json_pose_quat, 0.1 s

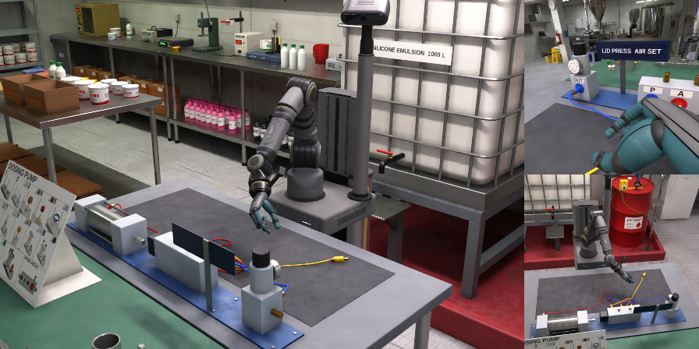R 491 260 989, -4 73 -68, 100 3 -2, 12, tips 13 22 104, 13 57 106, 5 37 62. Base. Camera 1543 1315 1696, -65 -68 -34, -72 70 -2
{"arm": {"position": [0.491, 0.260, 0.989], "rotation": [0.294, -0.640, -0.656, -0.270], "gripper": 0.012, "thumb": [0.013, 0.022, 0.104], "index": [0.013, 0.057, 0.106], "middle": [0.005, 0.037, 0.062]}, "base": [0.000, 0.000, 0.000]}

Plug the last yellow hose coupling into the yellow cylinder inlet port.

{"arm": {"position": [0.471, 0.284, 0.987], "rotation": [0.322, -0.563, -0.726, -0.229], "gripper": 0.013, "middle": [0.005, 0.037, 0.061]}}
